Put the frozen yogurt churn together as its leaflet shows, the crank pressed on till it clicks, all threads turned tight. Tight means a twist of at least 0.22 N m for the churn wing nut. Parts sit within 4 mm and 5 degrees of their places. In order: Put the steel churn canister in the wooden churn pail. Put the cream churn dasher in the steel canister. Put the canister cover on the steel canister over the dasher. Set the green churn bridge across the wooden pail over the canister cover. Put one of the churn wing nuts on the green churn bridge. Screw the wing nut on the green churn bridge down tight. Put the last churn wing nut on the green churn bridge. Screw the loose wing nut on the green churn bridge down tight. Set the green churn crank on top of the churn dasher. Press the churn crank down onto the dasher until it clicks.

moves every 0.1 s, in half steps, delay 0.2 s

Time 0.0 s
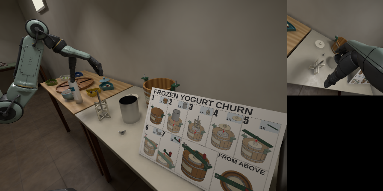C528 R419550415500600500584500555115t519487648i527625649m505626650r484626645e354561364

hold
B505500495
B516500484
B530499470
R510504503 B540499460
B544498457
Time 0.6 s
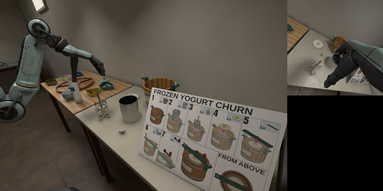C528 R425550414501600500585499552115t519487648i527625649m505626650r484626645e357561364

B540498460
B530499470
B516500486
R490496498
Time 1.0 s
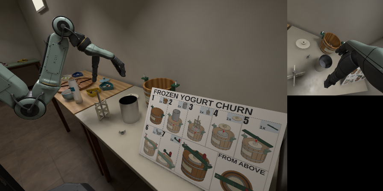C528 R452551408500600500591501541115t519487648i527625649m505626650r484626645e377561367

hold
hold
hold
hold
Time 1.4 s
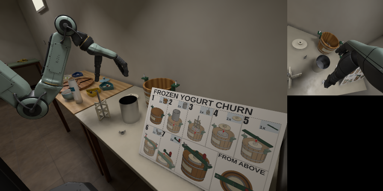C528 R454550407500600500592500540115t519487648i527625649m505626650r484626645e381561367

hold
hold
R497500501
R505510504500498500500
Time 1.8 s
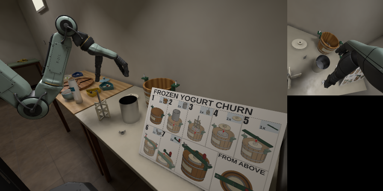C528 R454550407500600500592500540115t519487648i527625649m505626650r484626645e381561367

R512524509500496500500
R518544515500492500500
R524560522500490500500
R529572526500490500500
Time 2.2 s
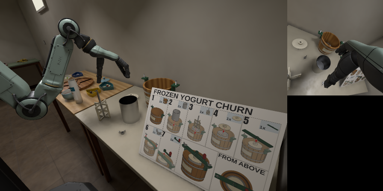C528 R456554408500600500591500542115t519487648i527625649m505626650r484626645e380561367

R534580528501488498500
R534582528501488498500
R529576526503490499500
R521562519501492498500
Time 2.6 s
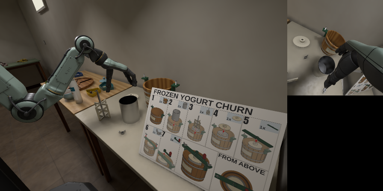C528 R463570414500600499587501550115t519487648i527625649m505626650r484626645e376562365

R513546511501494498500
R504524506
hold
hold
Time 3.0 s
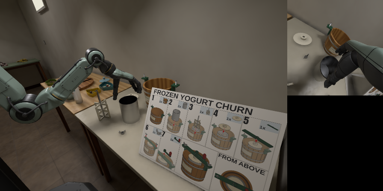C528 R467583418500600500584501555115t519487648i527625649m505626650r484626645e375563364

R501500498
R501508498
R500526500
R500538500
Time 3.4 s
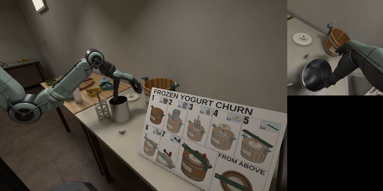C528 R467583418500600500584500555115t519487648i527625649m505626650r484626645e374563364

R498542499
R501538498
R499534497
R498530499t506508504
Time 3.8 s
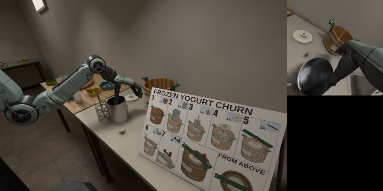C528 R467590418500600500584500555115t516482645i527625649m505626650r484626645e372564363

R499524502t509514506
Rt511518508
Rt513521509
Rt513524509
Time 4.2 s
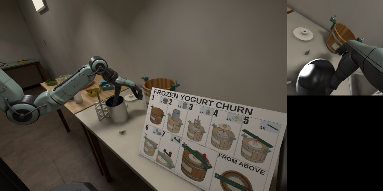C528 R467592417497600497584504555115t512474641i527625649m505626650r484626645e373563363

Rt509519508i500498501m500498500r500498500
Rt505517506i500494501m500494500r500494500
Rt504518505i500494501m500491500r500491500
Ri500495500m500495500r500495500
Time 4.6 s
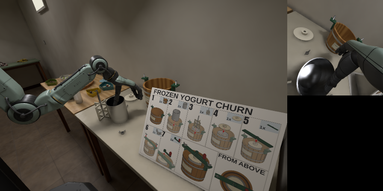C528 R467592417497600497583504555115t515479643i527624650m505625650r484625645e374563364

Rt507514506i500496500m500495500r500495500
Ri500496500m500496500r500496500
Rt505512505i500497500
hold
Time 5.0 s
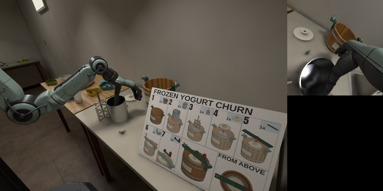C528 R467593418497600497584504555108t518489647i527616650m505617650r484617645e373563363

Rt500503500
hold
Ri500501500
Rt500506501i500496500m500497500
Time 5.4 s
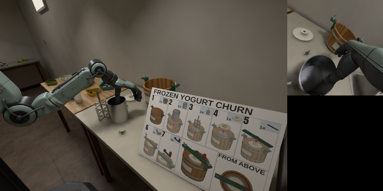C528 R467594418500600500584500555098t520497649i527614650m505614650r484614645e371564362

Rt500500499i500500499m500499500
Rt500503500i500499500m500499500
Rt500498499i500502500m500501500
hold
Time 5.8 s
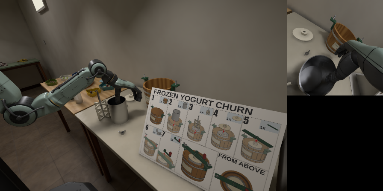C528 R467594418500600500584500555094t520500649i527612650m505613650r484614645e370564362

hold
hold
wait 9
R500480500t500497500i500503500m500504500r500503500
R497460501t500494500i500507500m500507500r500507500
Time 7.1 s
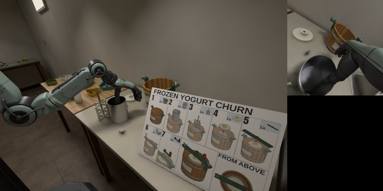C528 R467594418500600500584500555096t520498649i527613650m505613650r484614645e370564362

R482452502t500491500m500510500r500509500
R463454501t500492499i500506500m500509500r500509500
R444470502i500505499
R432488504
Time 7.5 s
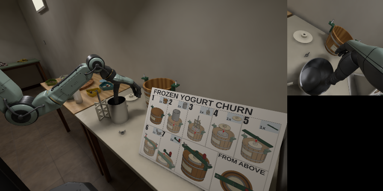C528 R465587418501600500584499555109t520492649i527620650m505620650r484621646e371564363

R441496503
R458498503
R480500503
hold
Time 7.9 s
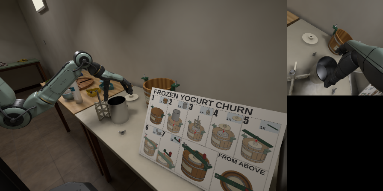C528 R452583418501600500584499554115t520487648i527625649m505626650r484626646e363566360

hold
R500520500
R500538500
R500544500
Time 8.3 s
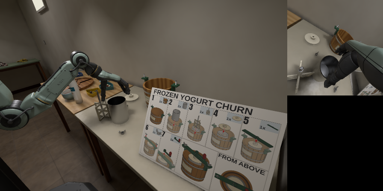C528 R450583419500600500584500555115t520487648i527625649m505626650r484626646e362566359

R500542500
R500532500
R500520500
R500510500
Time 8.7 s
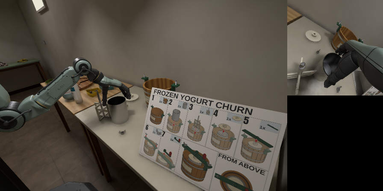C528 R450592419500600500584500555115t520487648i527625649m505626650r484626646e358567357

hold
hold
hold
Rt500507501i500494501m500497500r500497500
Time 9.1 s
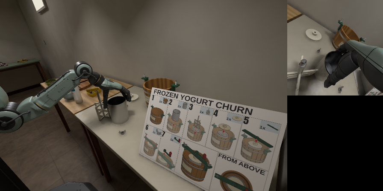C528 R450595419500600500584500555115t520487648i527625649m505626650r484626646e358567357

Rt500509501i500492501m500494500r500494500
Rm500491500r500491500
Rt500504501i500498501m500499500r500495500
Rt500521503i500489503m500497501r500496500
Rt501540502i499478503m500492501
Rt502549498i499471502m500488500
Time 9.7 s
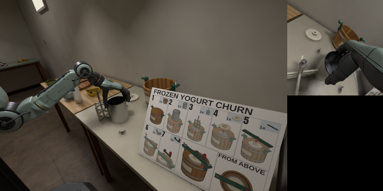C528 R450595419500600500584500555106t520494648i527619650m505619650r484618646e357567357

Ri499470502m500488500
Rt503546497m500487500r500499500
Ri499470502
Rr500499500
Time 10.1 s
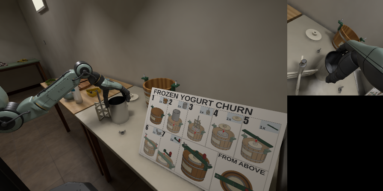C528 R450595419500600500584500555100t519499650i528618650m505619650r484617645e358567357

R498496499
R500482500
R504460501
R512436507
R524416511500498500500
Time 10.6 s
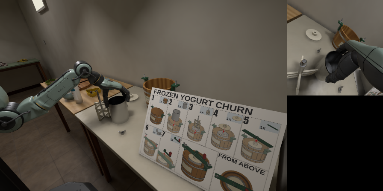C528 R450593419500600500584500555100t520499650i528618650m505619650r484616645e358567357

R535406515499496502500
R543406521499496502500
R553410524499496502500
R558414526500496500500
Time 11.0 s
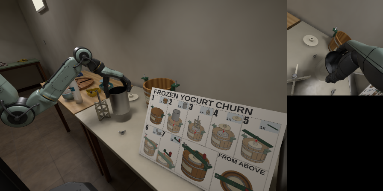C528 R454576421500600500583500556100t520499650i528618650m505619650r484616645e369564363

R561418530500496500500
R566426536
R574438541501498498500
R581452546501498496500
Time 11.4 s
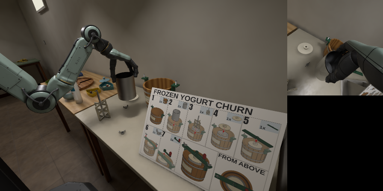C528 R467558427499600500581501558100t520499650i528618650m505619650r484616645e389556374

R587468548503500497500
R589482549503502497500
R590494549
R589502549
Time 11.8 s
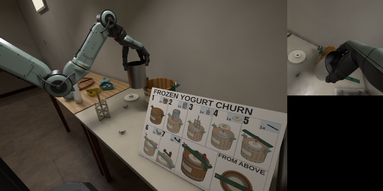C528 R485547437499600500581501559100t520499650i528618650m505619650r484616645e406544383

R582508542501500498500
R575510535500500500500
R560514527500500500500
R546518520t504545497i498470502
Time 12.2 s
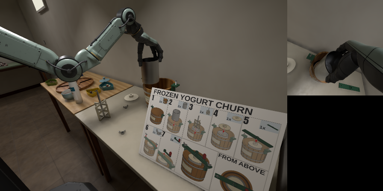C528 R504547447498600500581501559100t520499650i528618650m505619650r484616645e417530389

R526516510499500497500
hold
hold
hold
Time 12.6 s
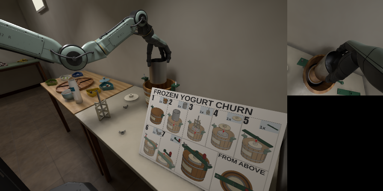C528 R515551452497600499581503559100t520500650i527618650m505619650r484616645e424521392

R500524500
R500554500t502544497m501487500
R500580500
R500594500499500497500
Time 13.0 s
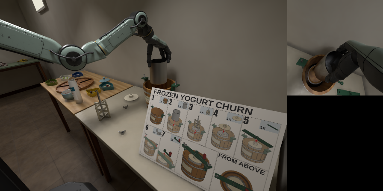C528 R515553452498600499581502559100t521500650i527618650m505619650r484616645e423522392

R499598497t501543498i499471502
R498594499
R500576500
R498560499
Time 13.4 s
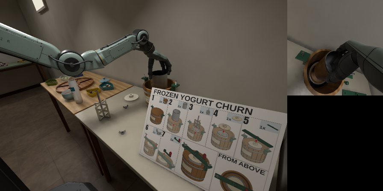C528 R515573452499600498581502559100t521499649i527618650m505619650r484616645e420527390

R498540499t502542498i499472502
R498524499
R500518500
R500518500
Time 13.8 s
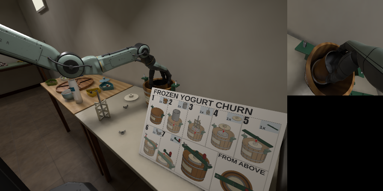C528 R515587452499600498581502559100t520499649i527618650m505619650r484616645e419529390

R500510500t501541498m501488500
hold
Rt501541499i498474503
hold
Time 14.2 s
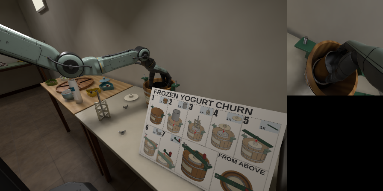C528 R515590452499600498581502559100t520499649i528618650m505618650r484616645e419529390

R500504500499498502500t501530501i499480503m500492501
Rt500510501i500493501m500497500
R500502500t501500500i500499500m500501500
R500500500t501500500i500501500r500501500
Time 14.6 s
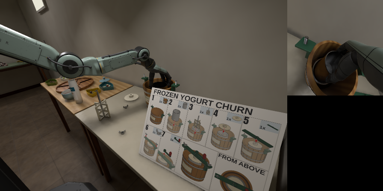C528 R515590452499600498580501559101t519498649i527618650m505618650r484616645e419529390

R500498500t500500501m500501500r500502500
R500494500m500501500
R500490500t499499500i500501500m500503500r500504500
R500478500t500494499i500505499m500505500r500509500
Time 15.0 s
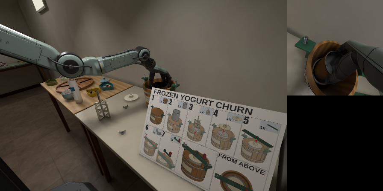C528 R515590452499600498580502560106t520495649i528621650m505620650r484616646e419529390

R500466500t500492498i500505499m500505500
R500456500t500493498
R498454499t500497499
R498472499
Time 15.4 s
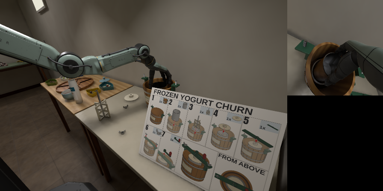C528 R515586452499600498580502560115t519489648i528625649m505624650r484625646e419529390

R500492500
hold
hold
Rt500501500
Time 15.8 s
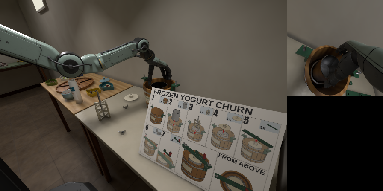C528 R515580452499600498580502560115t519486647i528626649m505626650r484626646e419528390

Ri499499500m500496500
Ri496499500m500475495r500482501
Ri494500500m501444477r500449490
Ri494500500m502436451r502427457
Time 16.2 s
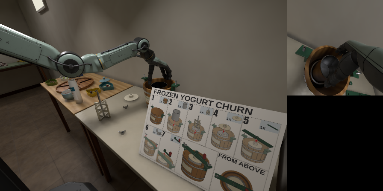C528 R515580452499600498580502560115t519487647i527625649m505623650r484625646e419528390

Ri496500500m502457448r503445438
Rm502483465r503476448
hold
Rm500499495r500500492
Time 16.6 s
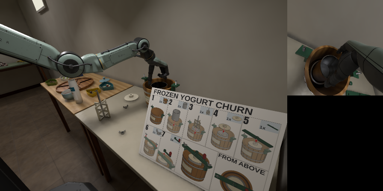C528 R515580452499600498580502560083t520487647i520625648m507554598r486549595e419528390

Rt500504501i500499500
R493494497500502500500t500510501i499496501
R481484495t500513501i499493501
R463478490500504500500t500513500i500491501
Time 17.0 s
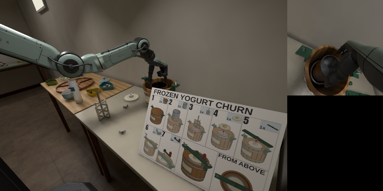C528 R515579451499600498581502559078t519491648i520624649m508553590r487548580e418529390

R446474486500506500500t500511501i500490501
R432474483500504500500t500511500i500490500
R425474478500502500500t500511500i500489500
R419476476500502500500t500511500i500489500
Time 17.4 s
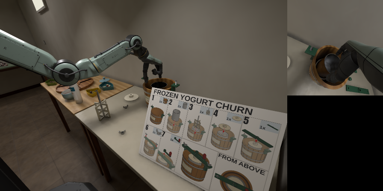C528 R505574449499600499582501557058t520505649i520613650m507553590r486548580e413536388

R411476475502500501500t500511500i500490500
R404478470t500503500i500490500
R401480467499496502500t500501500i500490500
R401484469500494500500t500502500i500495500
